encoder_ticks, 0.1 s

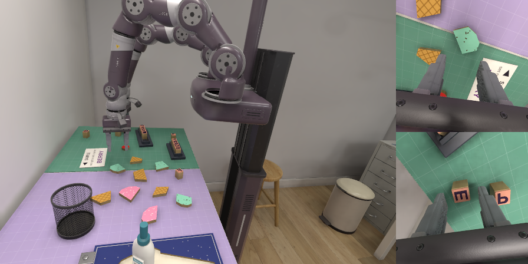R joints 6 64 20 77 1 20 0, 488 -236 932, -1 1 -100, 12 99 0, 49. L joints -12 44 30 94 -1 12 -60, 419 115 986, 0 0 -100, 96 30 0, 49. Torso joints 922. Base. Camera 196 852 1392, -10 -91 -39, -99 6 11
2121,2772,2272,2920,2056,2279,2044,49,1914,2554,2387,3113,2039,2188,1362,49,922,0,0,2048

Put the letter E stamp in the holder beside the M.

2120,2787,2272,2909,2056,2274,2043,49,1914,2554,2387,3113,2039,2187,1363,49,922,0,0,2048
